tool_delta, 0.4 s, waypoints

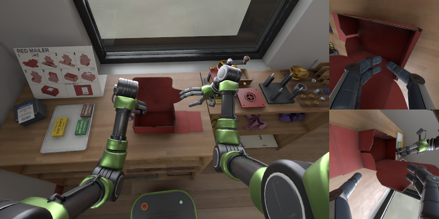R 115 669 484, -87 50 -7, -49 -87 -9, 100, tips 0 -60 145, 12 58 146, -12 57 147. L -124 707 444, 38 90 22, -91 40 -8, 10, tips 0 14 145, 12 -13 146, -12 -13 147. Base. Camera 819, 0 84 54, 100 0 0

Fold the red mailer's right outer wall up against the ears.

R503407461491504504499i500500500m500500500 L498497582497513482499t500500500i500501500m500500500 B500500500
